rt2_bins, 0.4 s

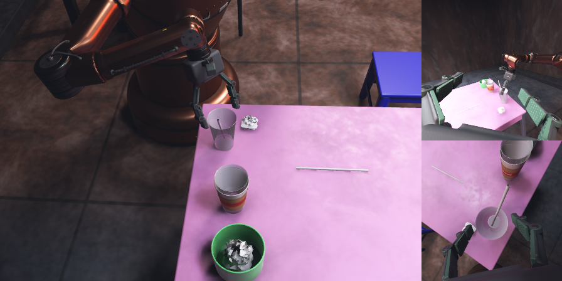R 621 -255 629, 37 0 -93, -1 -100 0, 102. L 539 127 899, 38 -92 -7, -86 -33 -39, 138. Camera 1327 -770 1543, -54 36 -76, 63 77 -8

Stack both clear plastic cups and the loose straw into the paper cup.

0 128 128 127 128 128 128 66 128 128 128 128 128 128 0
